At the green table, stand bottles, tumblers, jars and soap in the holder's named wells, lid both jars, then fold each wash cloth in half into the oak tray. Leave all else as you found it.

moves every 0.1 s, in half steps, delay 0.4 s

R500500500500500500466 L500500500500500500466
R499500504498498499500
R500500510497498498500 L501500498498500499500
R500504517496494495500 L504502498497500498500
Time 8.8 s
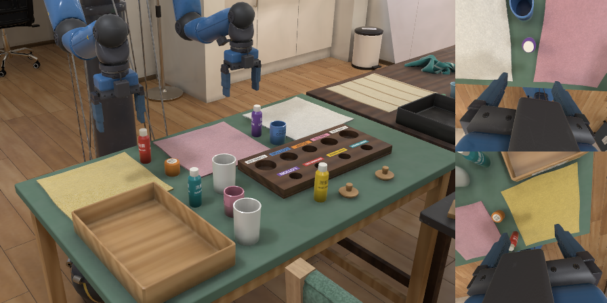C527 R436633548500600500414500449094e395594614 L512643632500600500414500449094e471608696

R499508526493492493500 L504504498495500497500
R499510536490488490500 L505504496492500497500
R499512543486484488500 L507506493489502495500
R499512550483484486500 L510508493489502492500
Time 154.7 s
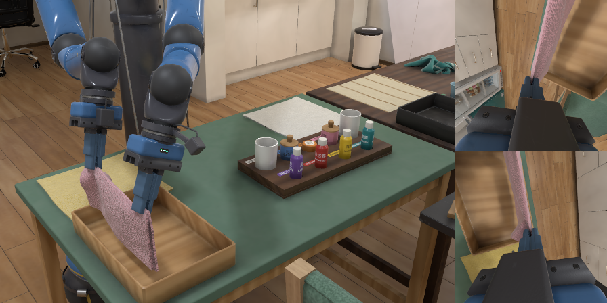C527 R432633491491591459426466442005e401598585 L462633451475589461571544555005e476585554

R500498502
L500498502
hold
hold
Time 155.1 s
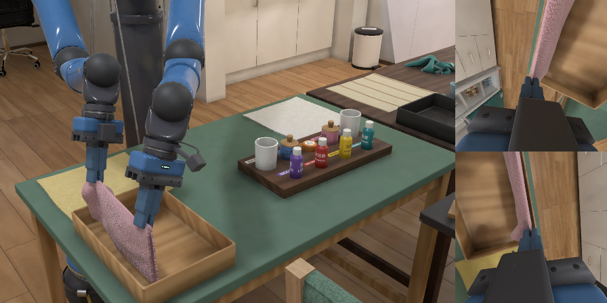C527 R431640491491591459426466442005e401606584 L462640451475589461571544555005e476593554

hold
hold
hold
hold
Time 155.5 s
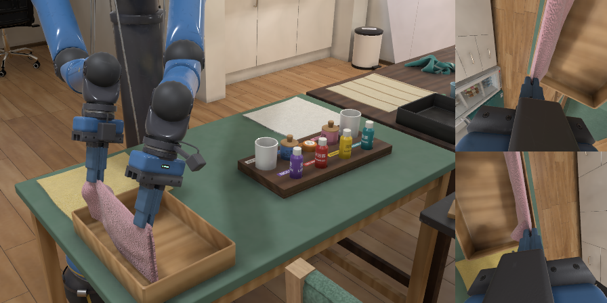C527 R431640491491591459426466442005e401606584 L462640451475589461571544555005e476593554

hold
hold
hold
hold
hold
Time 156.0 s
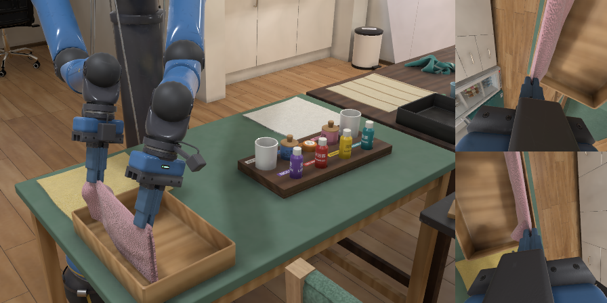C527 R431640491491591459426466442005e401606584 L462640451475589461571544555005e476593554

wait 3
R498504498 L498504498
R494508496 L496508496
R492512496 L494512496
R494516496 L494516496
R502514502 L502514502
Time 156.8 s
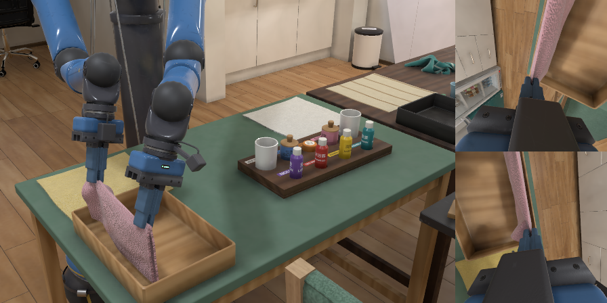C527 R431640491491591459426466442005e401606584 L462640451475589461571544555005e476593554

R512510509 L510510510
R519508515 L519510515
R519508517 L521508517
R519508517 L521508515
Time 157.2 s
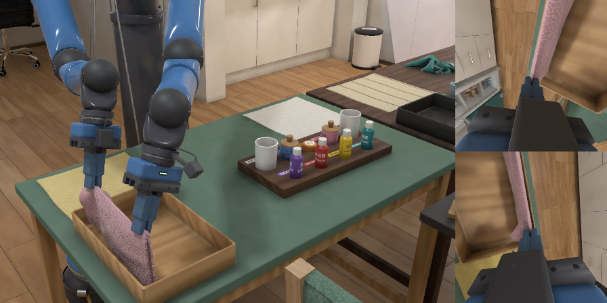C527 R430643490491591459426467442005e400607584 L461643450475589461571544555005e476592553

R521508515 L519510513
R519510515 L519512515
R517514515 L519514513
R517514513 L517514513
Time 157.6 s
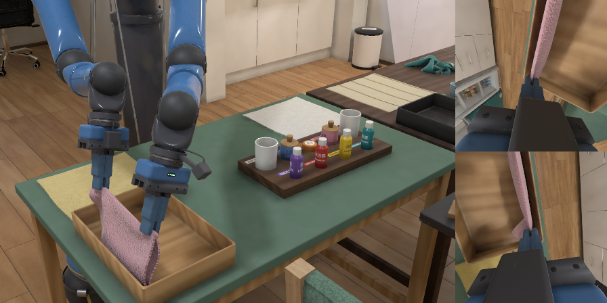C527 R434645493491591459426466442005e402608586 L465645453475589461571544555005e477597556

R519514513 L517514513
R517516513 L519516513
R515516513 L517516513
R515516513 L515516513
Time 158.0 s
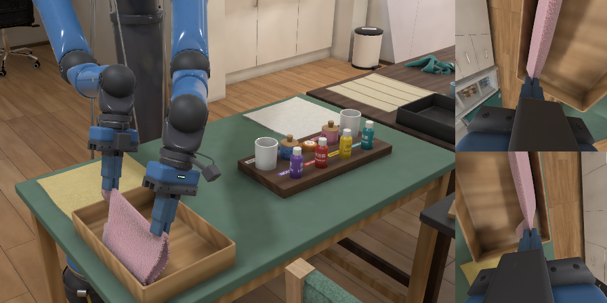C527 R438648496491591459426466442005e403609588 L469648456475589461571544555005e479601559

R517516513 L515518513
R515518513 L515516511
R515518511 L515518511
R515520511 L515520511
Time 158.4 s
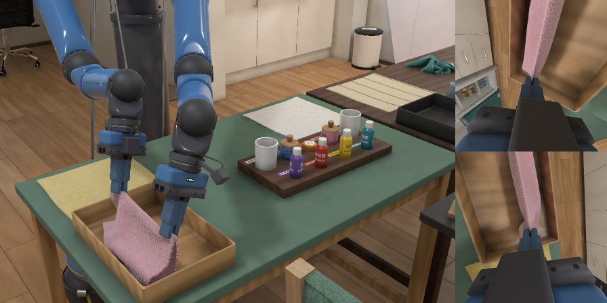C527 R442652499491591459426466442005e405610590 L473652459475589461571544555005e481604561

R515518513 L515520511
R513520513 L515520511
R513520511 L514520509
R512520509 L514518509
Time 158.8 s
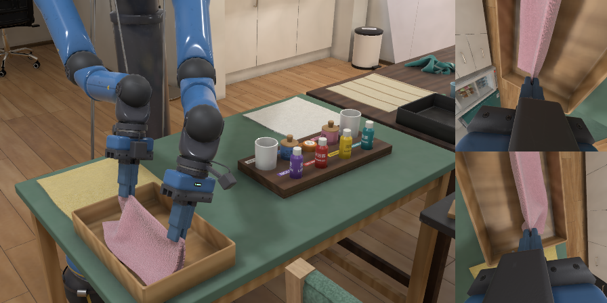C527 R445656502491591459426466442005e406611592 L476656462475589461571544555005e482607564

R512520509 L512520509
R513520511 L512522509
R512520509 L510522510
R510522508 L510520510
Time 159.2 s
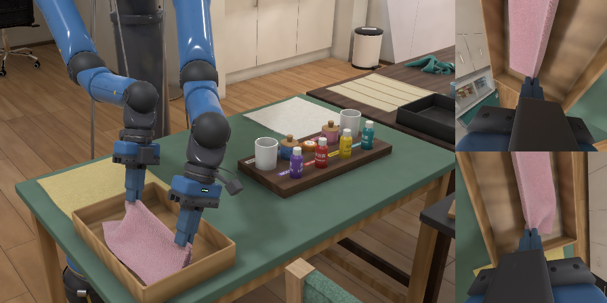C527 R448660504491591459426466442005e407612593 L479661464475589461571544555005e484610566

R508520508 L510520508
R506516506 L506518506
R504512504 L504512504
hold
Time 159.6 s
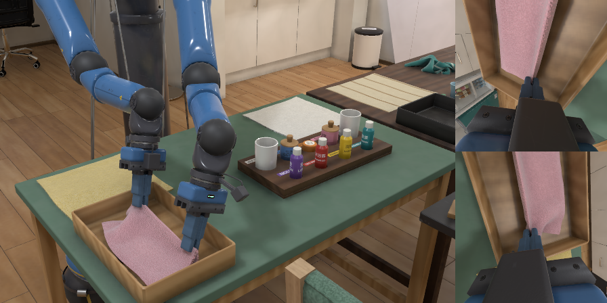C527 R451665506491591459426466442005e408612594 L482666466475589461571544555005e485612568

R500500502
hold
hold
hold
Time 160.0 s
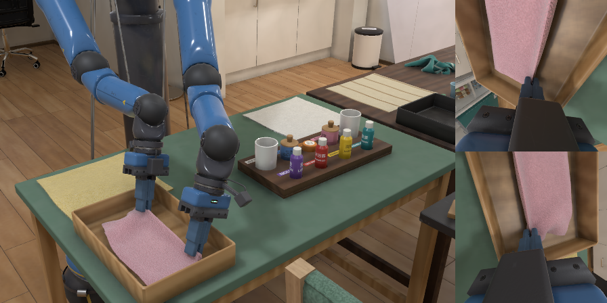C527 R452669507491591459426466442005e409612595 L483669467475589461571544555005e485613569

hold
R498496500 L498496498
R496490498502502500500 L496490496
R494484494506502500500 L494484494
R492478492508502500500 L492478492
R488474493508502500500 L490474492
R488472493508502500500 L488472493
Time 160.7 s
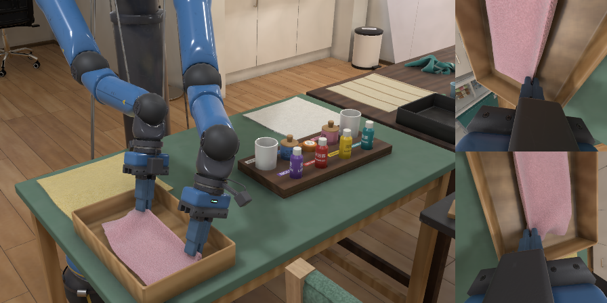C527 R452668507491591459426466442005e409612595 L483669467475589461571544555005e485613569

R488472493508502500500 L488472491
R488474493508502498500 L488474491
R488474491508502500500 L488474491
R488474491510502502500 L488474491
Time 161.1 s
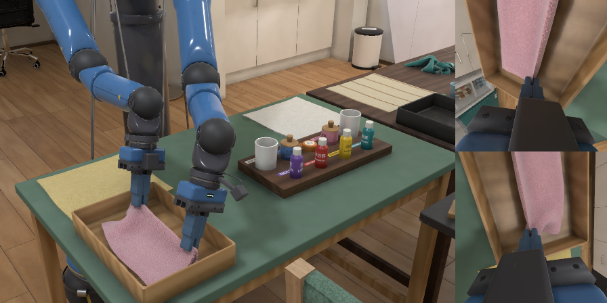C527 R450663505491593464425470442005e409609592 L481664466475589461571544555005e485612568

R488476491510502502500 L487474489
R486476491508502502500 L487476489
R483474489508502502500 L486476491
R484474491508504502500 L485474489
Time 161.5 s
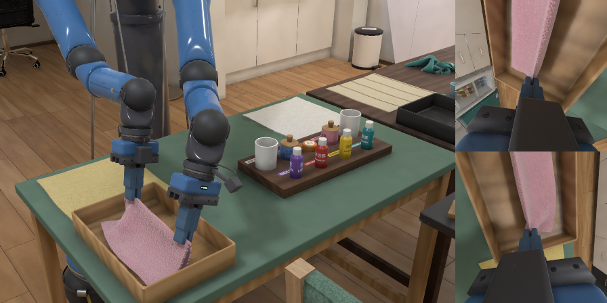C527 R447658503491595470424474441005e408606588 L478658463475589461571544555005e484610566

R486476491508502502500 L485476489
R488480493508502502500 L488480491
R490484494506502502500 L492482492
R492488496504500502500 L494488494
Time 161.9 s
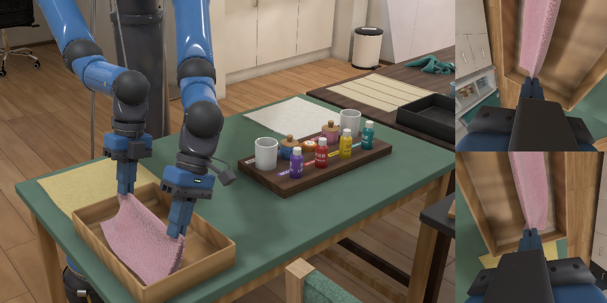C527 R444652501489597477423477440005e409600583 L475652461475589461571544555005e482607564

R496494498 L498494498
hold
hold
L500500500
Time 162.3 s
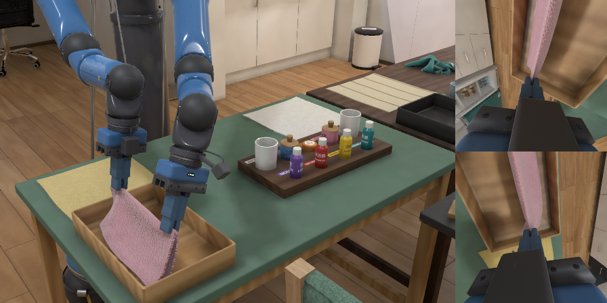C527 R442648499488598482423479440005e409595579 L473648459475589461571544555005e481604561

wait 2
R502502504 L502502502
R506504506 L506504506
R510508510 L512508509
R515510513500500498500 L515510511
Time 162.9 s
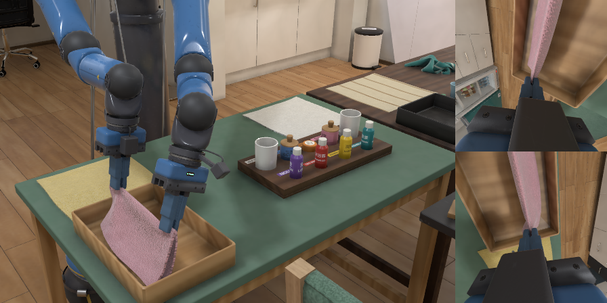C527 R441648499488598482423479440005e409594579 L472648459475589461571544555005e481604561

R517512513 L517512511
R515514513498500498500 L517514511
R513516513 L515516511
R513516511498500498500 L513514511
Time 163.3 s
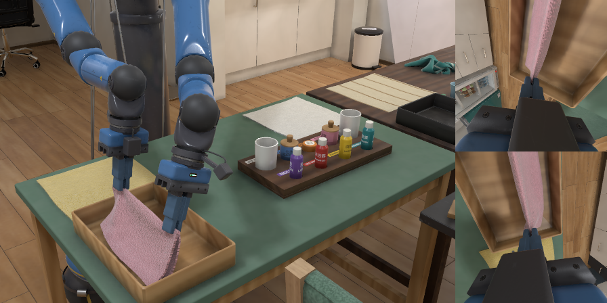C527 R443649500488598482423479440005e409594579 L474650460475589461571544555005e482605562

R512516509498500498500 L515516511500500498500
R513518511496500496500 L514520509
R512518509496498496500 L512520509
R510520510496498496500 L510518510500500498500
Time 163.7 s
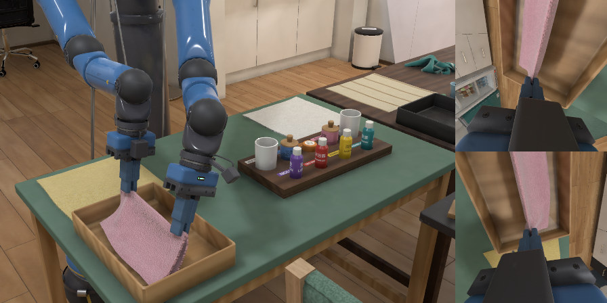C527 R446652503489598481423479440005e410597582 L477653462475589461571544555005e483608564

R510520510 L510518508
R510520510496500498500 L510520508502500498500
R508520508496498496500 L510522508
R508522508496498496500 L508520508
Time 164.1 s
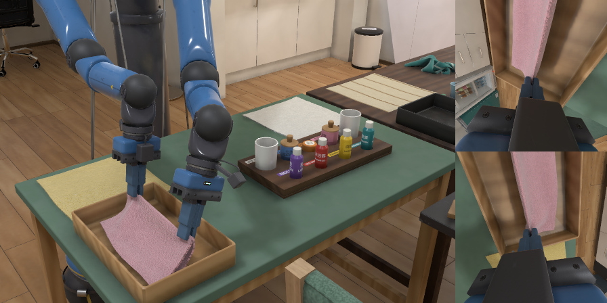C527 R449657505492597478423479440005e410600584 L480657465476589461571543555005e484610566

R508520506496500496500 L508520506500500498500
R506522508496500496500 L508522506
R506522506496498496500 L506522506
R504520506496498496500 L504520504
